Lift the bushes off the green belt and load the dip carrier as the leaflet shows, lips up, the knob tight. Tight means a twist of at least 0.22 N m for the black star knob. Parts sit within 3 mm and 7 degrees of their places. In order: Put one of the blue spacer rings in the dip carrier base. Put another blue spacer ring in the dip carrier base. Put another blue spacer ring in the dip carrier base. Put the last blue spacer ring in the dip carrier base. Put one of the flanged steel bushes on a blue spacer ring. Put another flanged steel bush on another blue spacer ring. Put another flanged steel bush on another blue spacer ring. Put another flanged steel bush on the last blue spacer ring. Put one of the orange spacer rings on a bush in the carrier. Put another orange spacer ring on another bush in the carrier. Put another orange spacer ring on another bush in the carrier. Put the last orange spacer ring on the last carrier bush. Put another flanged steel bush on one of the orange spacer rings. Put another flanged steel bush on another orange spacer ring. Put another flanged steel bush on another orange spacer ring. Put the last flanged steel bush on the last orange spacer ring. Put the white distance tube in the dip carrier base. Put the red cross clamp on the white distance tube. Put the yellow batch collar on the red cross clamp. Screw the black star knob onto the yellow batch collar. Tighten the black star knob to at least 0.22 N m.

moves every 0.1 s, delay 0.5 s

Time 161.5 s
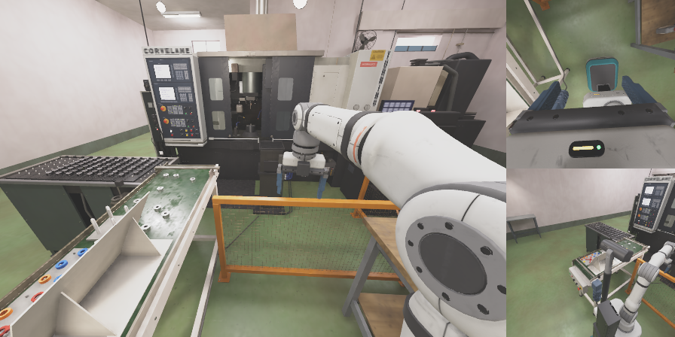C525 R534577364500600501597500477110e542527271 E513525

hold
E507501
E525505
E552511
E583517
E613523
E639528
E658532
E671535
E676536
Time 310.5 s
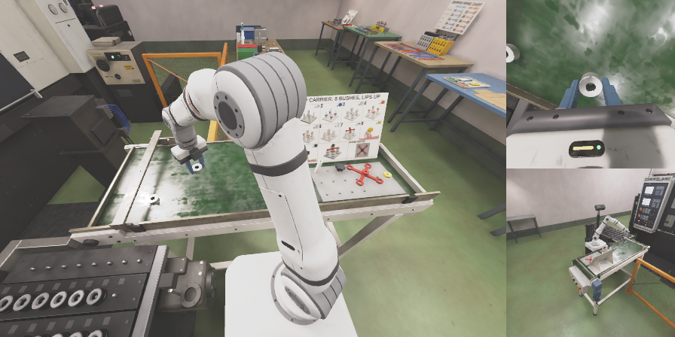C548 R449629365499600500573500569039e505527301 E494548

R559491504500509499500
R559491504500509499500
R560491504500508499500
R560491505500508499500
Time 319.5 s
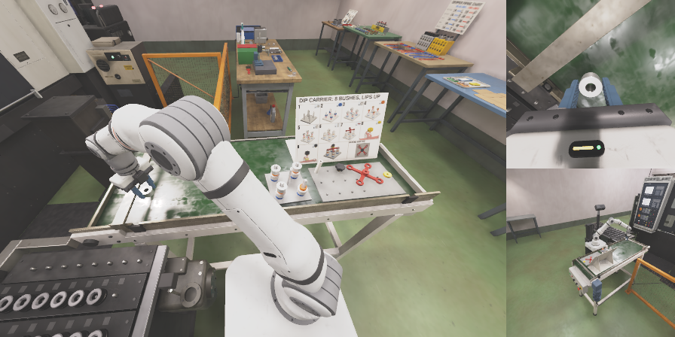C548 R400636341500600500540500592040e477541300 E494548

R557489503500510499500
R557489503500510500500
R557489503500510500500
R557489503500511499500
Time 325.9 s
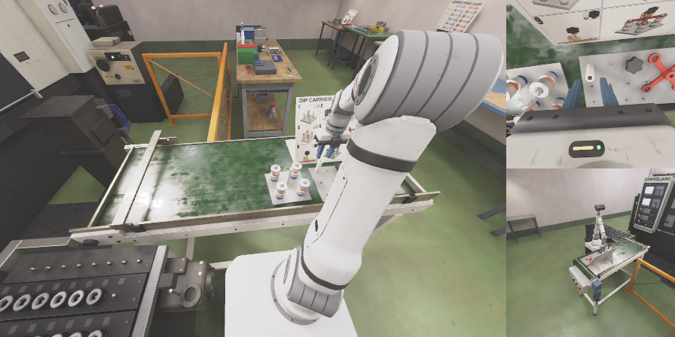C548 R572626378500600500599500510032e544524301 E494548

R500526500
R499515499
R500506500
hold
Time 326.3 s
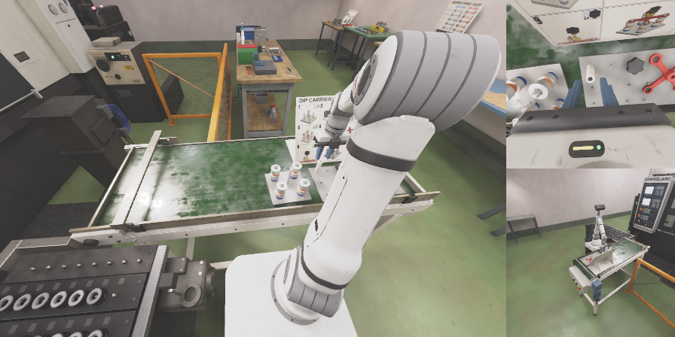C548 R571631378500600500599500510032e545525303 E494548

R500500500500500500468
hold
hold
hold
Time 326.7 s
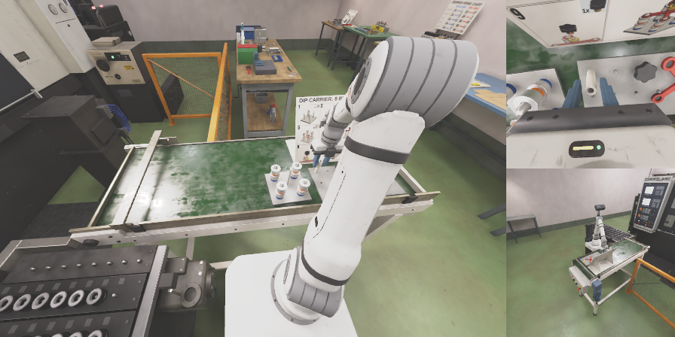C548 R571638378500600500599500510032e546526307 E494548

hold
hold
R500497500
R500486500
R500474500
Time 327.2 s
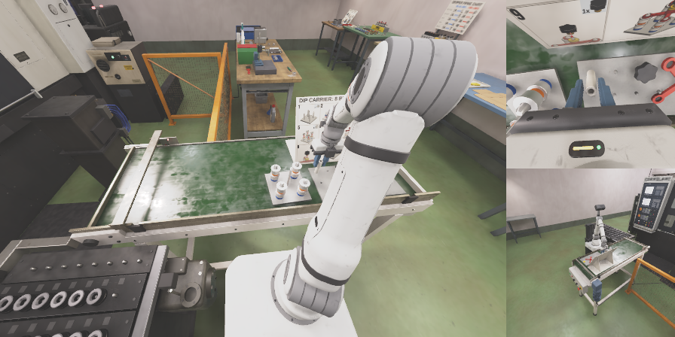C548 R571638378500600500599500510018e546526307 E494548

R500466500
R500468500
R500479500500500500500
hold
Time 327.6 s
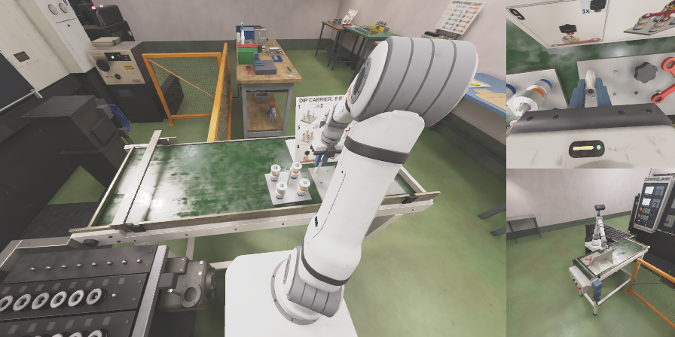C548 R571638378500600499599500510017e546526306 E494548

hold
hold
hold
hold
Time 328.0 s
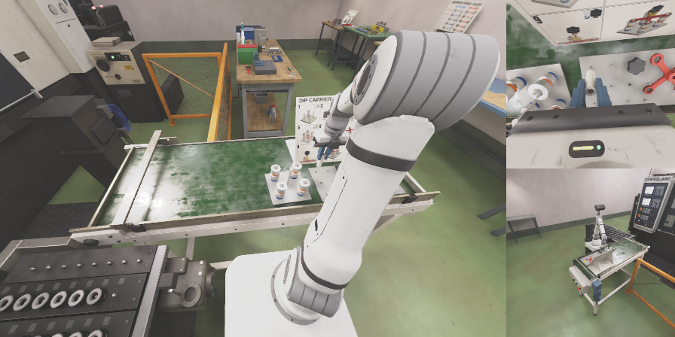C548 R571625378500600500599500510017e544524300 E494548

R500500499
hold
hold
hold
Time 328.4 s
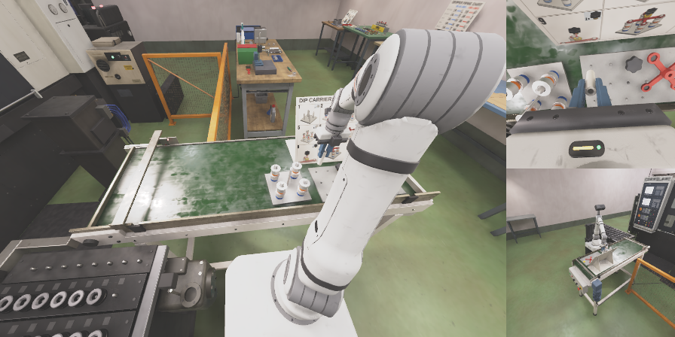C548 R571625378500600500599500510017e544523300 E494548

R490493495
R479485489
R469477482
R464474479500501500500
R462473478
R461472479
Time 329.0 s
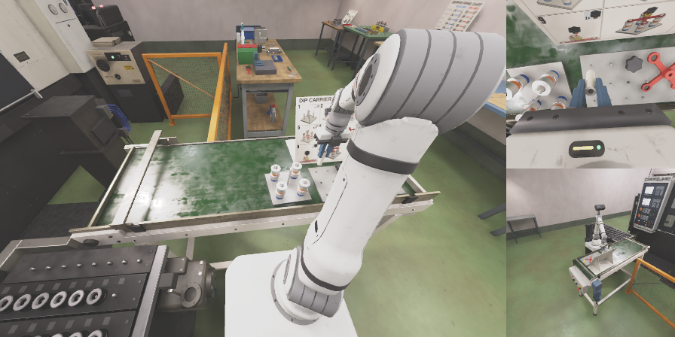C548 R571625378500600500599500510017e543523299 E494548

R461473478
R461475479500501500500
R465481480
R470487484
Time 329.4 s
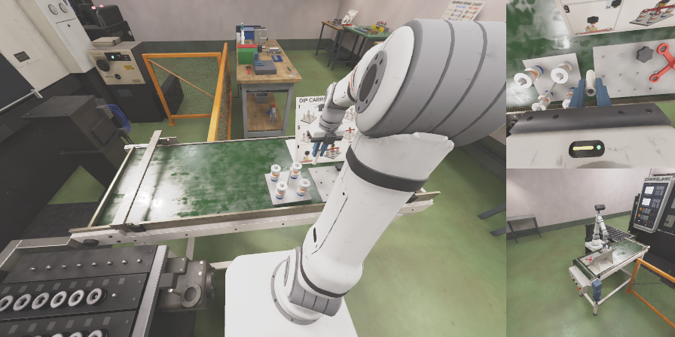C548 R558616371500600500600500509017e537519286 E494548

R481497489499500501500
R490504495
R496507498
R497506499
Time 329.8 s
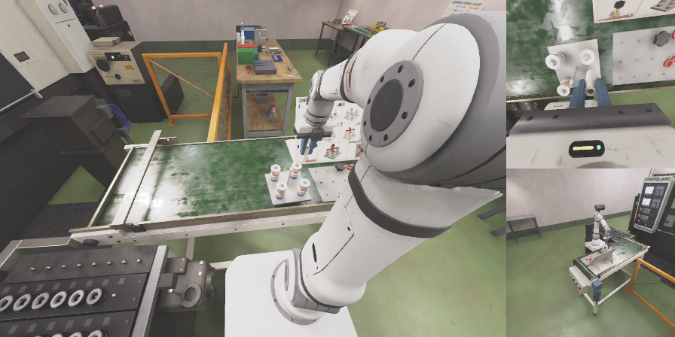C548 R543605362501600501600499509017e533518273 E494548

R498504499
hold
hold
hold
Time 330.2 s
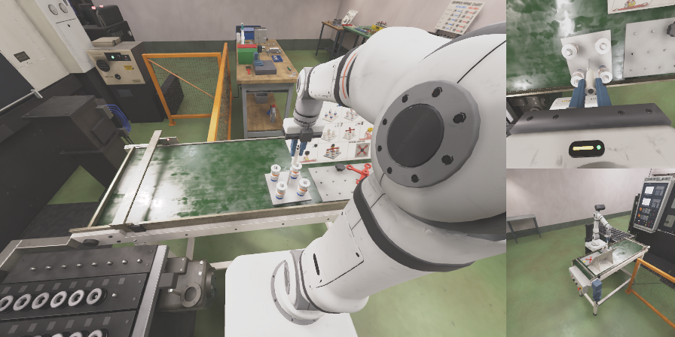C548 R536604358500600500600500508017e533518270 E494548

R500504500
R500508499
R500511499
R500514500
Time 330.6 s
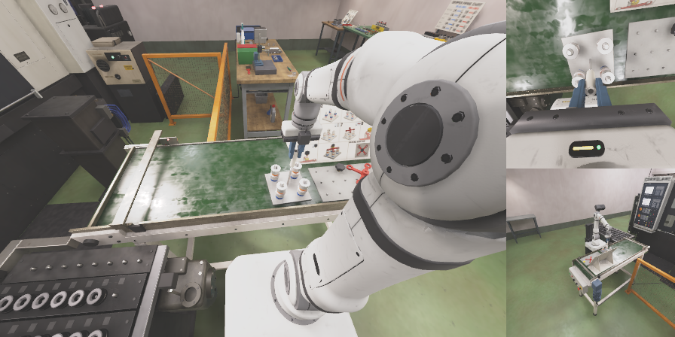C548 R535606358500600500600500509017e533518270 E494548

R500521500
R500528500
R500534500
R500537500
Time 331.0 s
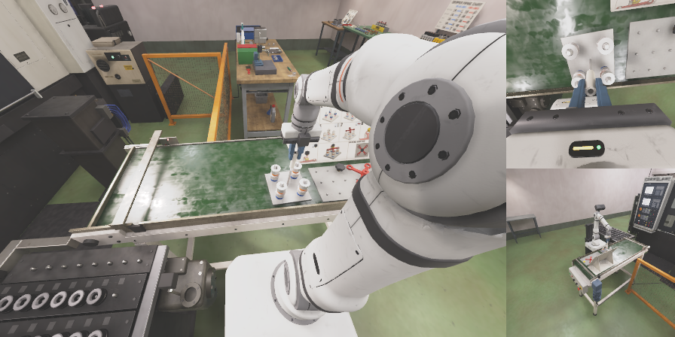C548 R535608358500600500600500509017e533518271 E494548

R500539500
R500538499
R500531499
R500523500501500500515
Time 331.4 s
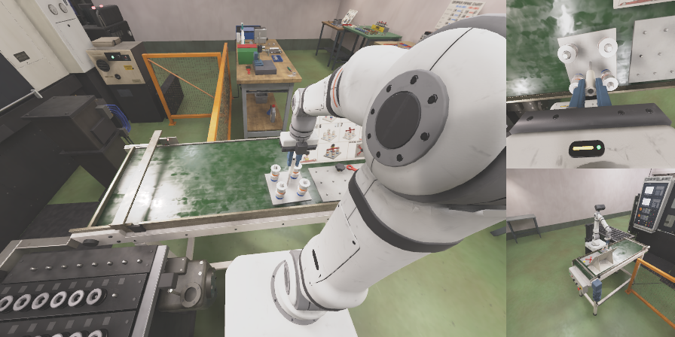C548 R535619358500600500600500509017e533518276 E494548

R500513500
hold
hold
hold
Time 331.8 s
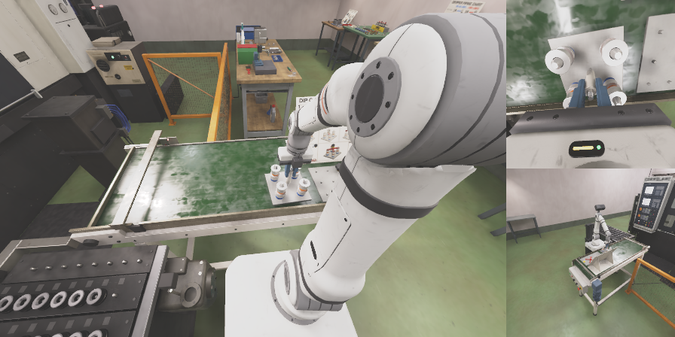C548 R535634358500600500600500508017e533519284 E494548

hold
hold
hold
R500485500
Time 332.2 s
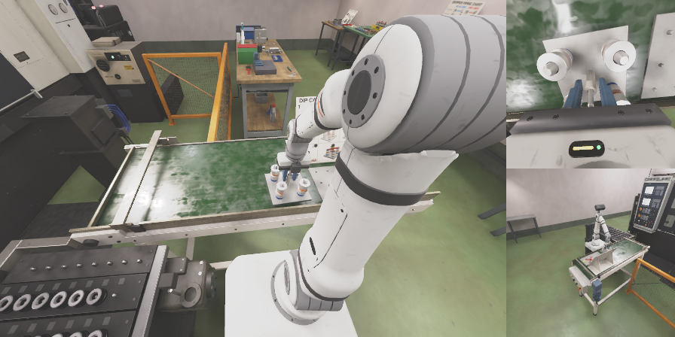C548 R535638358500600500600500508032e533519286 E494548

R500469500
R501454500
R505452500500500500510
R521462505499501500500
R538478508
R550496510499502500500
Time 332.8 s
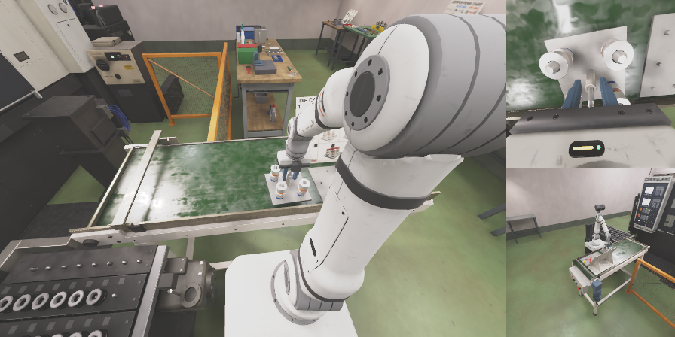C548 R535632358500600500600500508032e533519282 E494548

R553506510
R554512509500501500500
R554514510500501500500
R554515510500502499500
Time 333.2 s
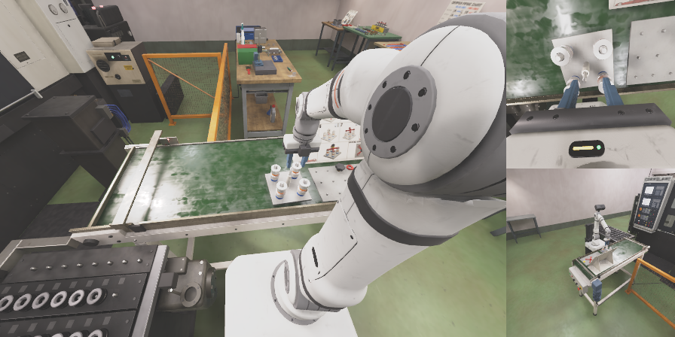C548 R543617359500600500600500508042e534518276 E494548

R554515510
R554515510500501499500
R554515510501501499500
R554515511501502499500
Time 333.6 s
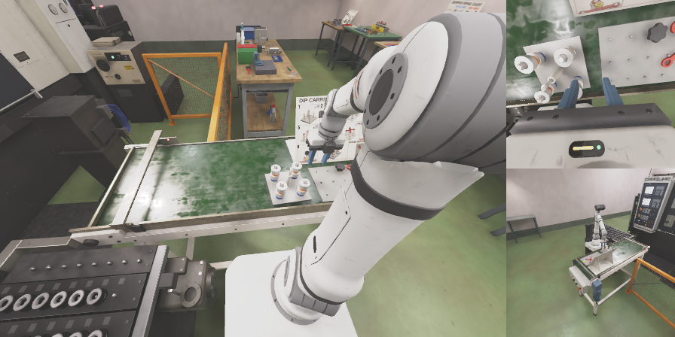C548 R564620363499600500600501506042e538519285 E494548

R553514510
R553515510500502500500
R554515510
R553515510
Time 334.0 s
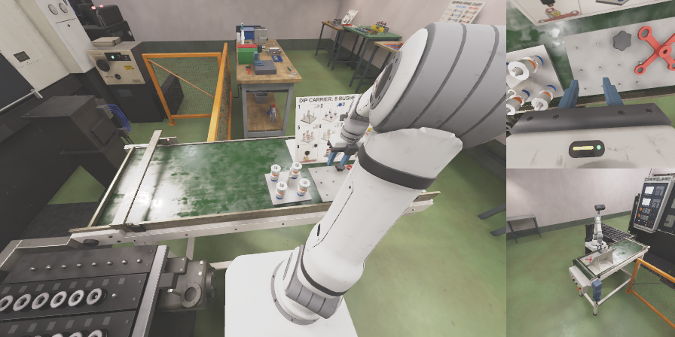C548 R586626367499600500600501504042e547522295 E494548

R550515510500501499500
R539517508
R527517505500501499500
R513512502
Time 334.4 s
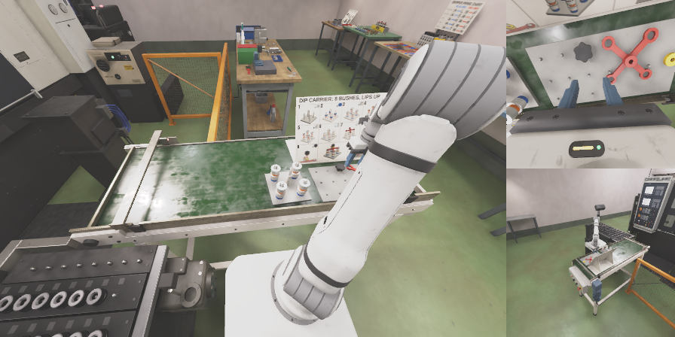C548 R607631371499600500600501501042e559528305 E494548

hold
hold
hold
hold
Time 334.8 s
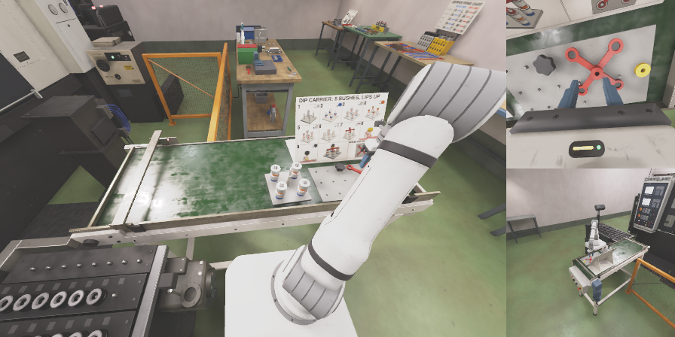C548 R622637374499600500600501500042e568534311 E494548

R500510500
R500519500
R500522500
R500517500
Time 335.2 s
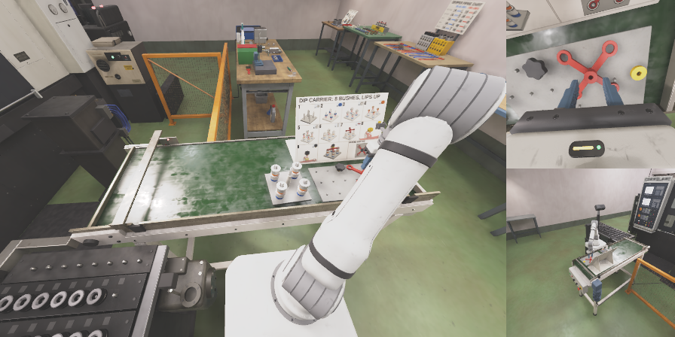C548 R625639374500600500600500500042e571536313 E494548

R500510499
R500504500
hold
R500500500500500500460
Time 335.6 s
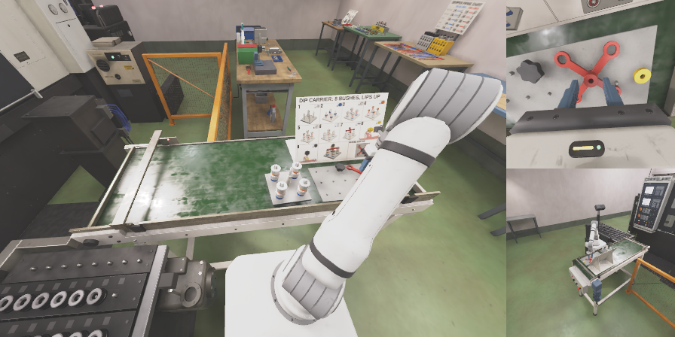C548 R625645374500600500600500500042e572538314 E494548

R500500500500500500460
R500500500500500500460
R500499500500500500464
hold
hold
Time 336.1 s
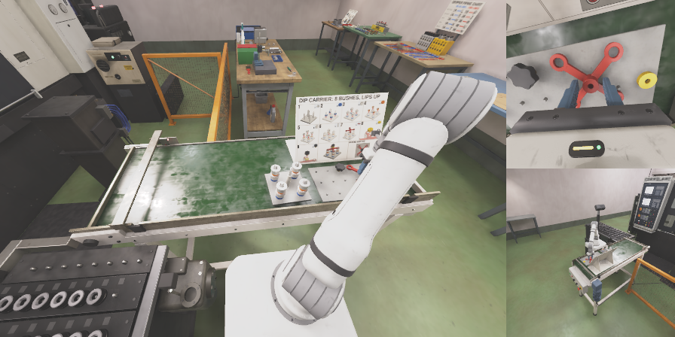C548 R625647374500600500600500500042e573539315 E494548

R500497500
R500486500
R500474500
R500466500
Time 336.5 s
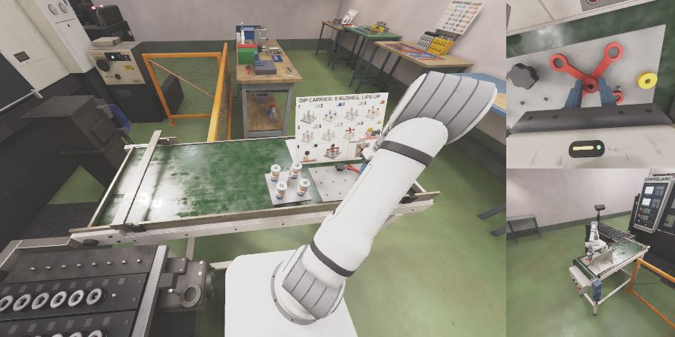C548 R625647374500600500600500500027e573539315 E494548

R500468499
R500479500
hold
hold
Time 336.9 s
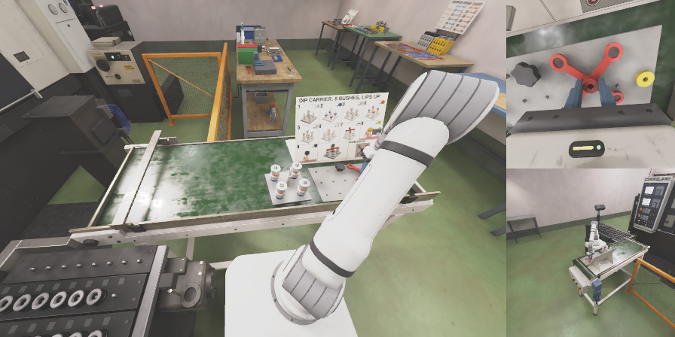C548 R625642374500600500600500500027e572537314 E494548

R500500500
hold
R492497498
R477493496
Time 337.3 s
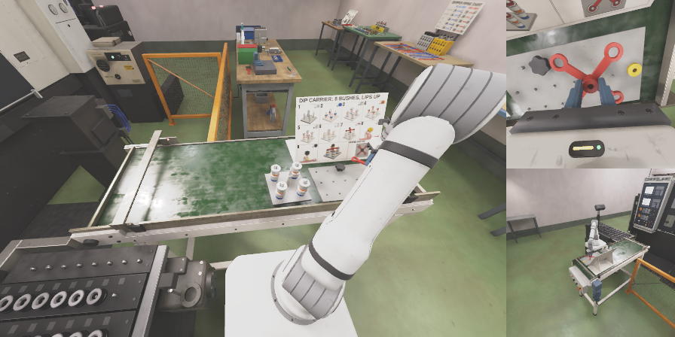C548 R625634374500600500600500500027e570535311 E494548

R461488493
R450484490500499500500
R445483489
R443483489
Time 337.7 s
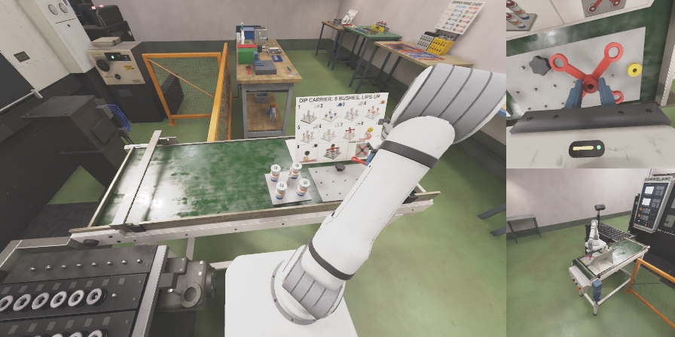C548 R624634374500600500600500500027e569535311 E494548

R443483490500499501500
R444483490
R444483489500499500500
R443483489500499500500
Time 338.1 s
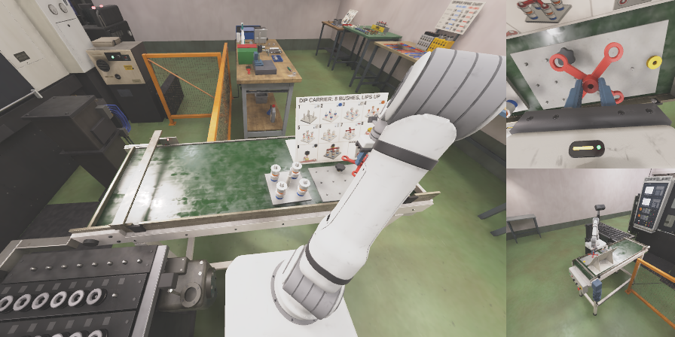C548 R606628371500600500600500501027e557527303 E494548

R443483489
R443484490499499501500
R443484490499499501500
R442485490
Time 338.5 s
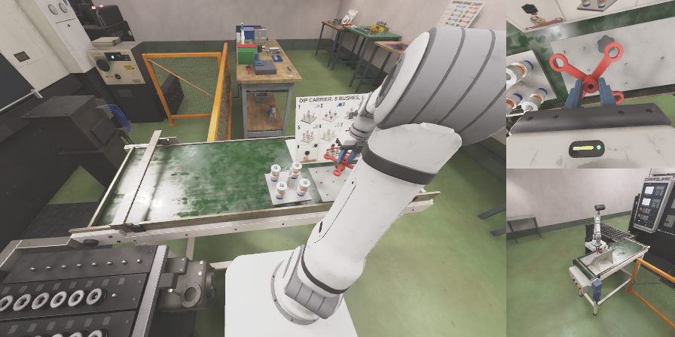C548 R583621367501600500600499502027e545521292 E494548

R444487490500499501500
R447491490
R458497492500499501500
R473504495
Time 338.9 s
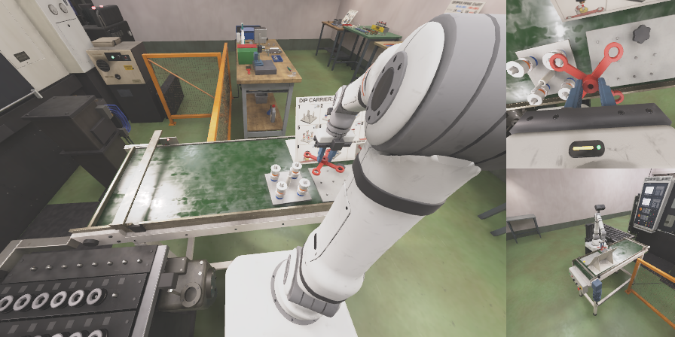C548 R560615362501600500600499504027e536519281 E494548

R486509498
R494509500
R497507500
hold
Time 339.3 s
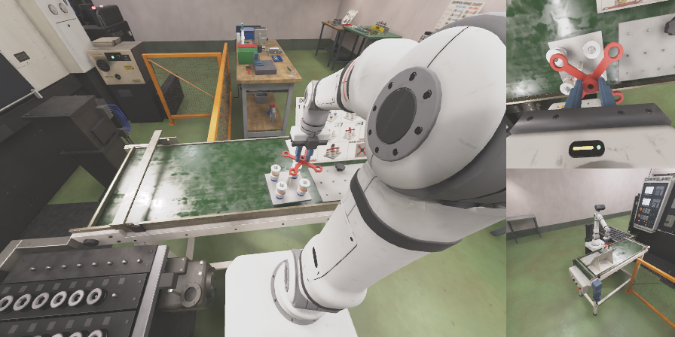C548 R541611359501600500600499505027e533518274 E494548

hold
hold
R500503500
R500507499500499500500
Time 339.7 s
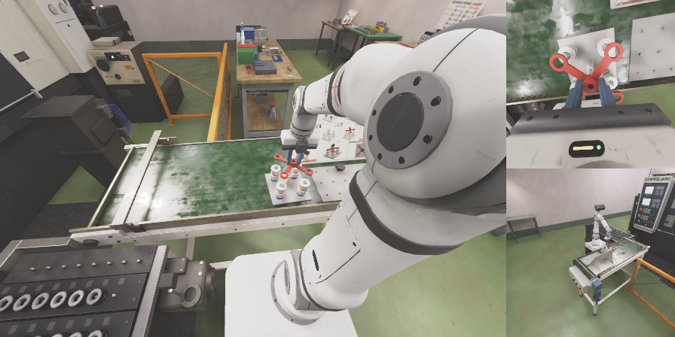C548 R535615358500600500600500505027e533518273 E494548

R500511499
R500512499
R500513500
R500513500
R500513500
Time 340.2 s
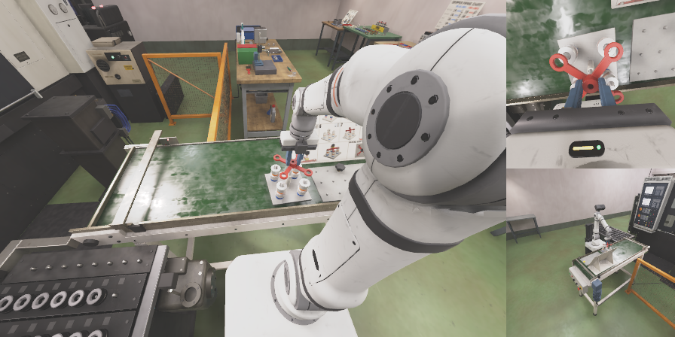C548 R535616358500600500600500505027e533518274 E494548

R500514499
R500514500
R500513500500500500515
R500508500
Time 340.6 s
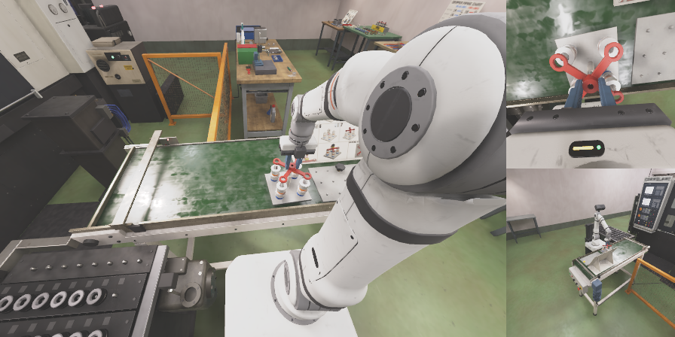C548 R535620358500600500600500506027e533518276 E494548

hold
R500500500
hold
hold
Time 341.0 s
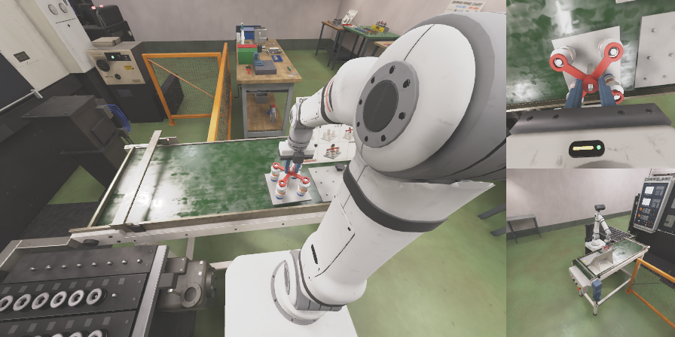C548 R535627358500600500600500506027e533518280 E494548

R500485500
R504471501500500500504
R518466502
R535474504500501500500
R548489507
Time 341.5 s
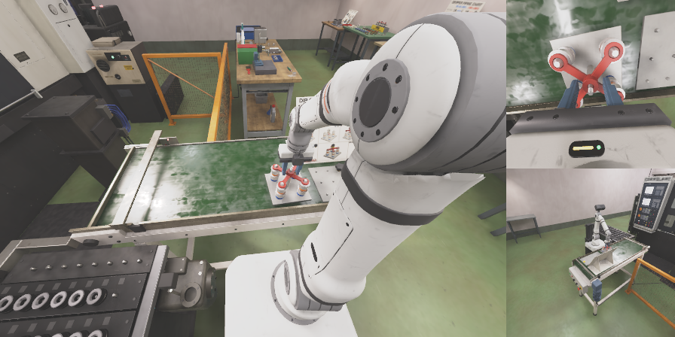C548 R535628358500600500600500506042e533519280 E494548

R554502508500501500500
R556511507
R557513508500502499500
R557513507
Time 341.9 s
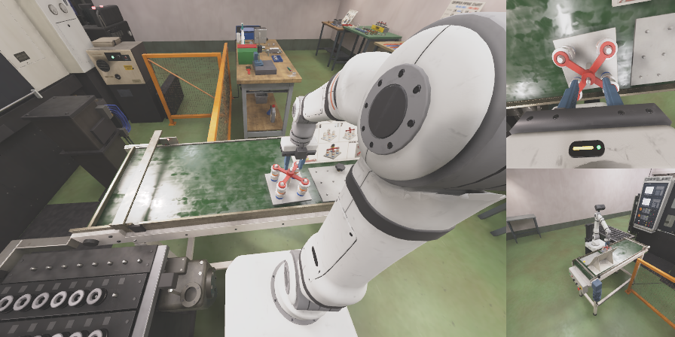C548 R540618359500600500600500506046e534518276 E494548

R556513507500501499500
R556513507
R556513508500501499500
R557513508
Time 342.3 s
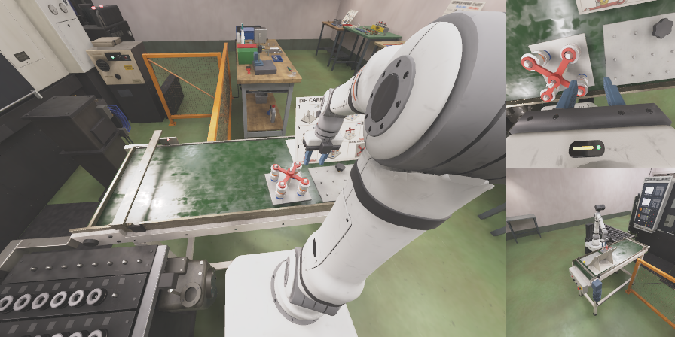C548 R561619361499600500600501504046e537519283 E494548

R557513508500502499500
R557513508
R556514508
R556514508500501500500
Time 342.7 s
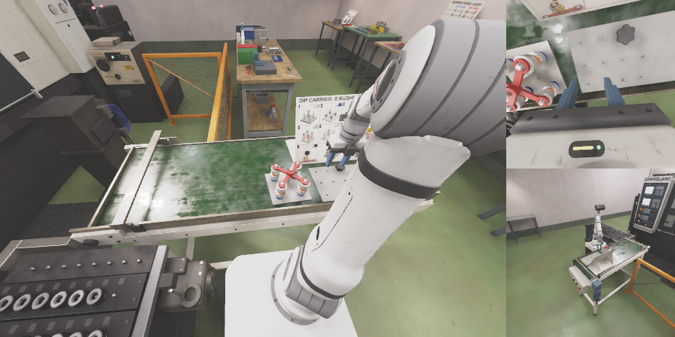C548 R584624364499600500600501503046e546522293 E494548

R556514507
R557513507500501499500
R556513508500501499500
R555513508
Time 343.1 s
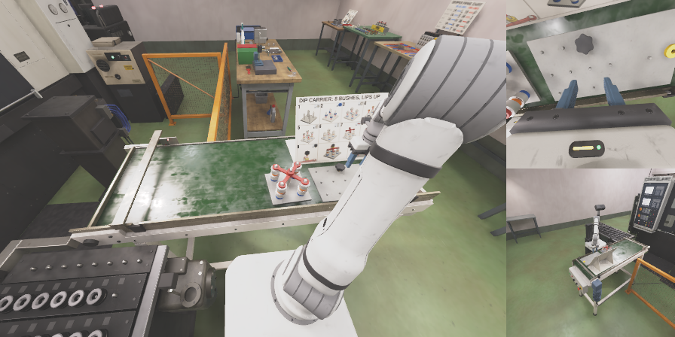C548 R606628367500600500600500501046e559527303 E494548

R553514507501501499500
R542516505501501499500
R528516504
R514512503
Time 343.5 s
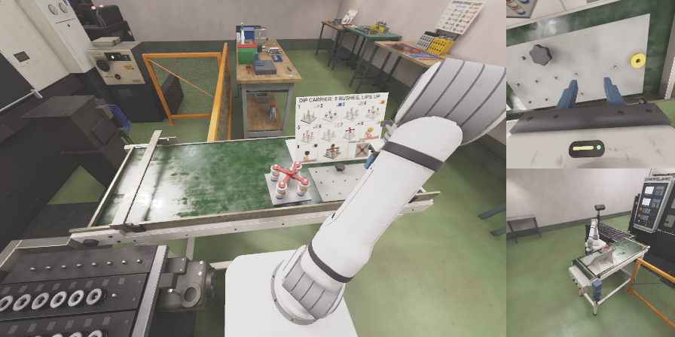C548 R629634370500600500600500500046e573536311 E494548

hold
hold
hold
hold
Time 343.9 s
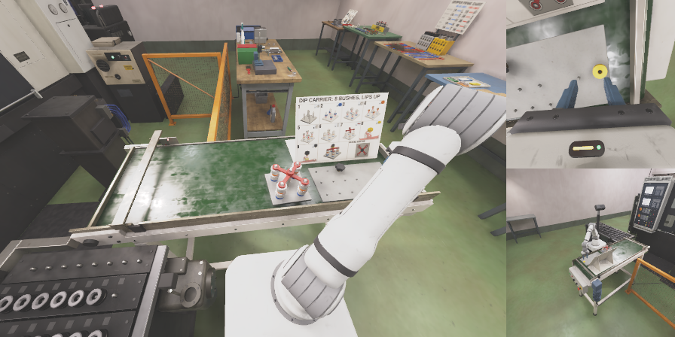C548 R648640372499600500600501498046e585546316 E494548

R500508500
R499516500
R499520500
R500516500
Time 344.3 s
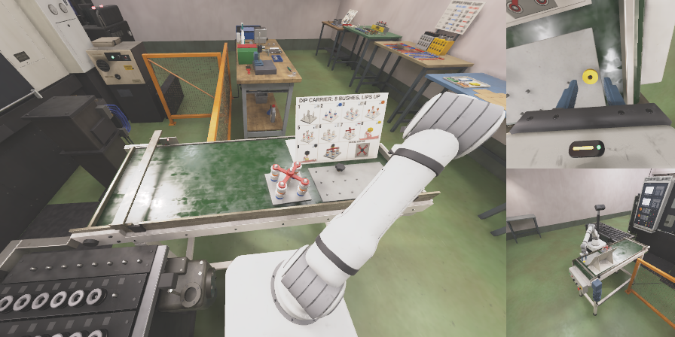C548 R650642373500600500600500498046e586547316 E494548

R500509499
hold
hold
R500499500500501500460
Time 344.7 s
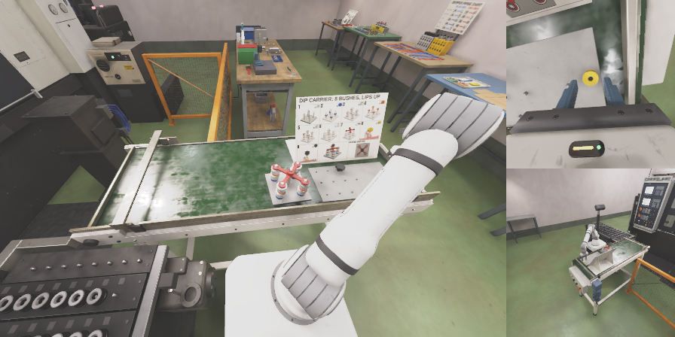C548 R650646373500600500600500498046e587549317 E494548

R500500500500501500460
R500500500500500500460
R499500500500500500462
hold
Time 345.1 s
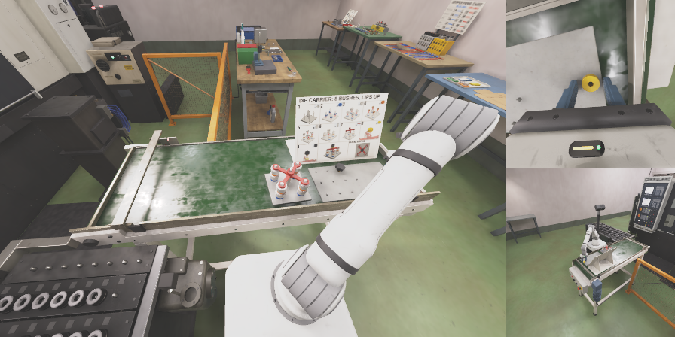C548 R650649373500600500600500498046e588550317 E494548

hold
R500497500
R501486500
R501474500
